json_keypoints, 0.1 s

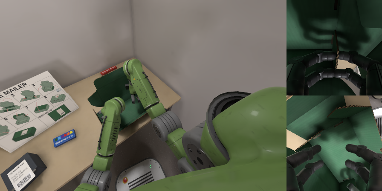R 510 -161 106, 1 0 -100, -97 25 -1, 47, tips 18 -32 140, 18 30 140, -18 30 140, -18 -31 141. L 514 42 57, 49 25 -84, -31 95 10, 0, tips 19 10 130, 18 -5 128, -18 -5 126, -18 7 125. Base. Camera 94 -31 720, 54 -24 -81, -41 -91 0
{"right": {"points": [508.8, -160.8, 225.8, 541.8, -168.8, 106.0, 477.3, -152.3, 105.6], "thumb": [18.4, -32.4, 140.1], "index": [18.4, 30.2, 140.3], "middle": [-18.4, 30.4, 140.4], "ring": [-18.4, -31.0, 141.4]}, "left": {"points": [455.5, 12.3, 156.9, 511.3, 51.4, 57.6, 517.4, 32.5, 55.6], "thumb": [18.8, 9.7, 130.3], "index": [18.4, -4.9, 127.5], "middle": [-18.4, -4.6, 125.8], "ring": [-18.4, 6.7, 125.4]}, "base": [0.0, 0.0, 0.000]}

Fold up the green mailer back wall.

{"right": {"points": [511.9, -175.8, 236.7, 543.4, -194.9, 116.6, 480.1, -155.6, 116.8], "thumb": [18.4, -35.9, 135.6], "index": [18.4, 34.2, 134.3], "middle": [-18.4, 34.4, 134.4], "ring": [-18.4, -35.0, 135.4]}, "left": {"points": [458.5, 14.6, 142.8, 511.6, 54.0, 42.2, 517.7, 35.0, 40.0], "thumb": [18.6, -3.3, 120.1], "index": [18.4, 13.3, 114.8], "middle": [-18.4, 12.2, 115.7], "ring": [-18.4, -12.4, 115.8]}, "base": [-0.1, 0.0, 0.001]}
